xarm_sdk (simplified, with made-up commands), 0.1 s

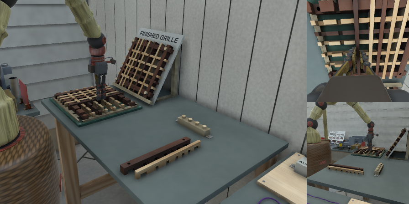R 384 532 909, 0 0 -100, -36 93 0, 11. Base. Camera 277 -703 1386, 28 88 -39, 96 -29 2
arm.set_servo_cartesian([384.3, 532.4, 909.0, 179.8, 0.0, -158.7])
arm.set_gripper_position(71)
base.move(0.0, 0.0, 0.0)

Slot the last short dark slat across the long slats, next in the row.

arm.set_servo_cartesian([383.8, 533.1, 917.2, 179.7, -0.1, -158.8])
arm.set_gripper_position(168)
base.move(0.0, -0.2, 0.0)
